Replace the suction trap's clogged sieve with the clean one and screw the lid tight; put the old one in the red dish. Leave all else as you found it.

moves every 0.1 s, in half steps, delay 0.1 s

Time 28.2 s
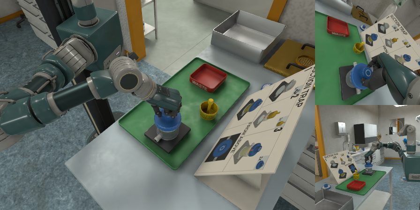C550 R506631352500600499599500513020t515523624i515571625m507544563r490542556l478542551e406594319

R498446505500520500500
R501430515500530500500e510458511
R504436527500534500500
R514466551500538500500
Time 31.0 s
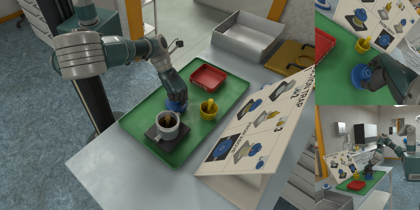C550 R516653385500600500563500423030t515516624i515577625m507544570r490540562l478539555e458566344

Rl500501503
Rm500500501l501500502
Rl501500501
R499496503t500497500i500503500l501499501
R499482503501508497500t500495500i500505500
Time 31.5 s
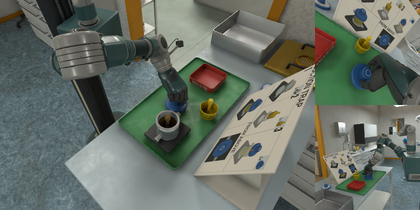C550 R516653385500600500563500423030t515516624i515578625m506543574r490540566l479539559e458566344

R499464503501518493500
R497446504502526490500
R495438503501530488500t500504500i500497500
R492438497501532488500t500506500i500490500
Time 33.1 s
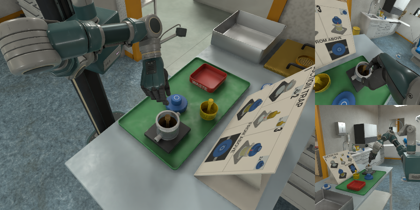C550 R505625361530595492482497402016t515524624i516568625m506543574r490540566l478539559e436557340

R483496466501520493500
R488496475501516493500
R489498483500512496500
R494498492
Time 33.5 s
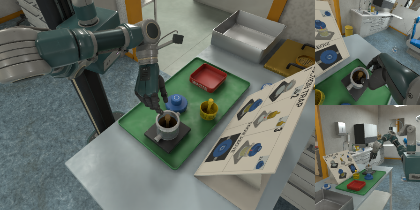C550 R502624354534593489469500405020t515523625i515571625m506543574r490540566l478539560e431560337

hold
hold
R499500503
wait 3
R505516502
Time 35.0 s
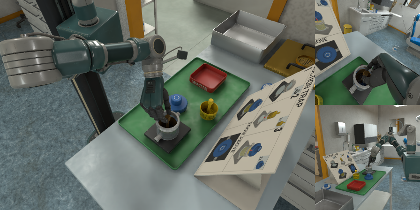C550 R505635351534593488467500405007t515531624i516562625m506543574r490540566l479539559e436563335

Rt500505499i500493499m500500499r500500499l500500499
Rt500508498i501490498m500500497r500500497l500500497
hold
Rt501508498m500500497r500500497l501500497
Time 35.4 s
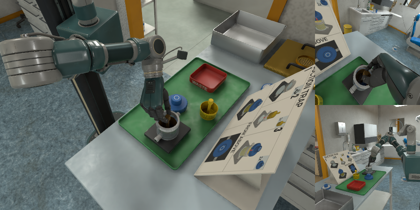C550 R505635352534593488468500405005t515532624i515561625m506544573r490540565l479539558e436563335

Rm500500497r500500497
R499484503t501509498m500500497l501501498
R499456503500494500500m500500497r500500497l500500498
R499426503499488498500
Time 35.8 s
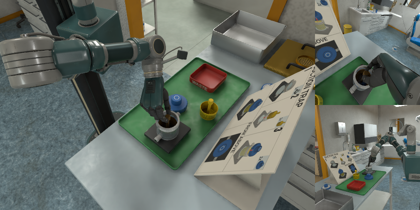C550 R505634351534593488467500405005t515532624i516561625m506544569r490540561l479540555e436563336

R497404504500484500500t501508498i501492498m500500497r500501497l500500498e449482505
R510410522500482500500e469476515
R532436553500480500500e511472528
R552470579498478501500m500500497r500501498l500501498e547472537
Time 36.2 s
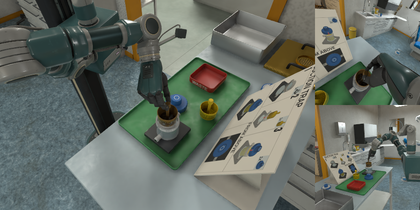C550 R506617353535593492477500403005t515533624i515561626m507544566r490541558l479540553e428559337

R560494591498480501500e566476544
R561506593500482500500e571482546
R561510593500482500500m500501499r499502499l500501499e573486549
R561510593499480498500e571490550
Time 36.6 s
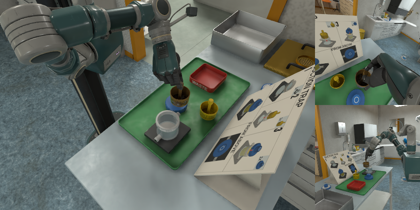C550 R518614370535594496492499400005t515533624i515561626m507544563r490541556l478541551e441553347

R562510595501480497500e570494553
R561510593502482499500
R559508594500482500500
R562510595500482500500
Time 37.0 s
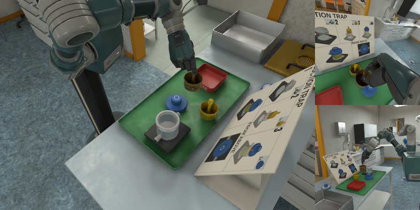C550 R531617389535594501505499400005t515533624i515561626m507545563r489543556l478542551e456551358

R562510595502480499500
R559512589501482497500e554514561
R554514583499482498500e549514559
R544526568499482498500e542520546
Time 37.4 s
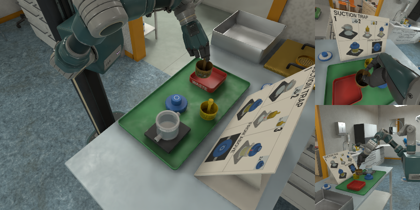C550 R544619408535594506518499402005t515533624i515561626m507545563r489543556l478542551e469554371

R532538547502484499500
R517544525502488499500
R505540511499492498500
R500528504499494498500
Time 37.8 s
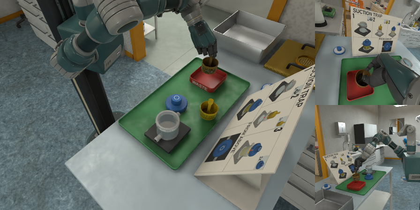C550 R552626419534594510529500404005t515533624i515561626m507545563r489543556l478542551e477558378

R499512503
hold
hold
hold
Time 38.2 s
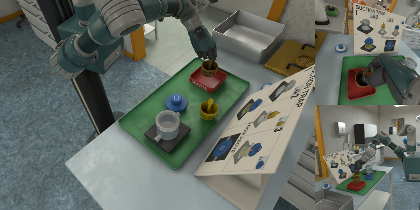C550 R552630420534593511531499405005t515533624i515561626m507545563r489543556l478542551e478559378

hold
R497498499
hold
hold
hold
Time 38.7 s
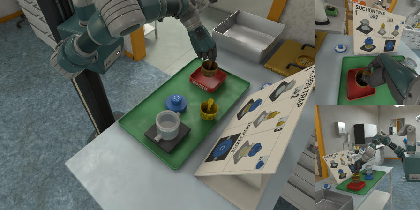C550 R552630419534593511531499405005t515533624i515561626m507545563r489543556l478542551e478559377

R499516503
R499532503
R499540503
R499534503e520522495
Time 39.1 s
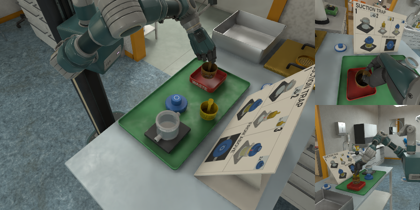C550 R552633419534593511532499405005t515533624i515561626m507545563r489543556l478542551e479560377

R498526501e519526489
R496520502t501506498i501494498e516526488
R498510501t500502499i500498499
R499502503t500499500i500501500
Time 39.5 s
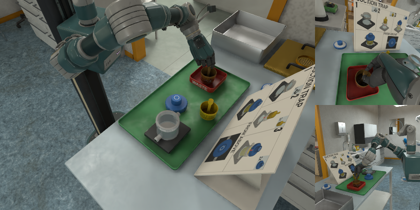C550 R552640419534593511532499405005t515533624i515561626m507545563r489543556l478542551e482565376

R499500503t500499500i500501500
Rt500498500i500502500
Rt500498500i499502500
Rt500495500i499505500m500500502r500499501l500499501
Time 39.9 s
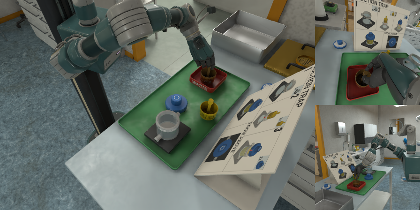C550 R552640420534593511532499405008t515531624i515563626m507545563r489543556l478542551e483566375

Rt500496500m500501504r500499502
Ri500503500m500499505r500498506l500499504
Rm500498507r500499504l501497505
Rm500499505r501498504l501498506
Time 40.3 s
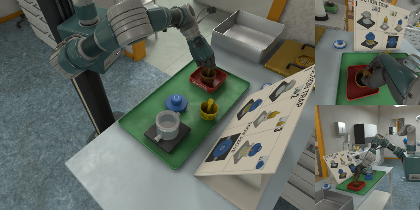C550 R552640420534593511532499405015t515527624i515568626m507545566r490542558l478541552e482566375

Rm499501504r500499505l501499504
Rm500500502l501501503
Rm500500502r500501503l501500502
Rr500500502
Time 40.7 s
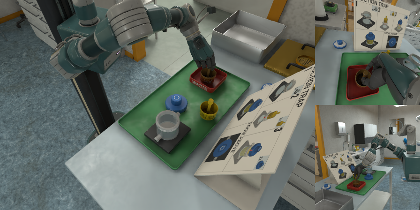C550 R552640420534593511532499405015t515526624i515568626m506544572r490540564l478539558e482566375

R496494502500502500500t500497500i500502499m500500502r500500501l500500501
R490476498500506500500t500496500i500504499
R480454492500510500500i500503500
R474446468500514500500
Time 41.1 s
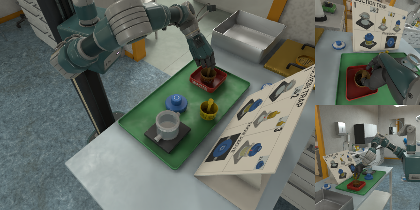C550 R551637419535593510529499404019t514524624i515570625m507544574r490540566l479539560e482565375

R470452443500518500500
R474472419502520499500
R477492407502520499500
R481502400499520498500
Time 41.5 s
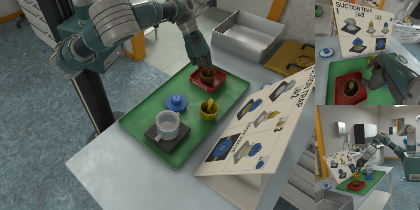C550 R545629406536593506516500401020t514522624i515571626m507544574r490540566l478539560e475560368

R482502404499518498500e464502449
R482502413500516500500e465502455
R484502421500516500500
R487502433498514501500
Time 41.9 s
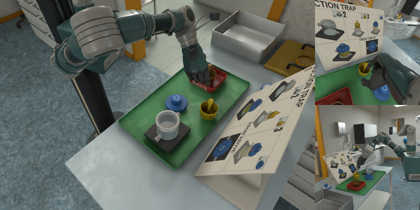C550 R542629386537593502504500400020t514522624i515571626m507544574r490540566l478539560e467561357

R490502443498512501500
R492502457500508500500
R493500468499506498500
R495500485
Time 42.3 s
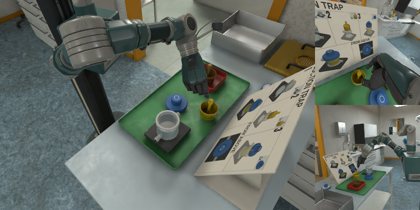C550 R540630374537593499496501400020t514522624i515571626m507544574r490540566l478539560e462562350

hold
hold
hold
hold
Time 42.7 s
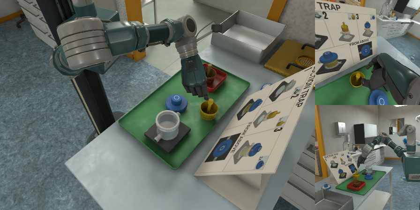C550 R539630372538593498495500400020t514522624i515571626m507544574r490540566l478539560e461562349

R508516503
R517534503t501503500i500497500
R521542503t501505499i500495499l500500499
R520538504500502500500t501502500i500497500l501500500
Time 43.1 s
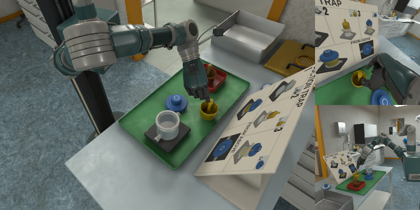C550 R542635372538593498496500400018t515524624i515570626m507544574r490540566l478539560e463564349

R513532505t500506500i500494500
R511522504t500507501i501493501
R505512502t500503500i500496499m500500499r500500499l500500499
Ri500498500m499500500r500500501l499500500
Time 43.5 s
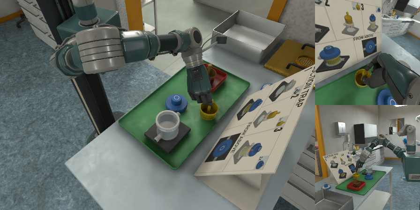C550 R545641373538593498495500400008t515530624i516563626m507544574r490540566l479539560e468568350

Rt500503500i500496500
Rl500500501
Rr500500499
Rt500502499i501496498r500500499l501500500
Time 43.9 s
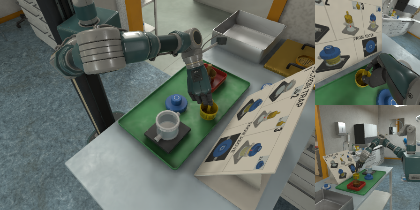C550 R545641373538593498495500400006t515531625i516561626m506544574r490540567l478539560e468568350

R499494503t500506498i501491497m501500498r500500497l501500498
R499474503502502499500t500508497i501490496m501500497r500500497
R499446503504506498500t501510497i501491497r500500497l501500497e484478503
R496420502506508499500i501492498m500500497r500500497e477470507
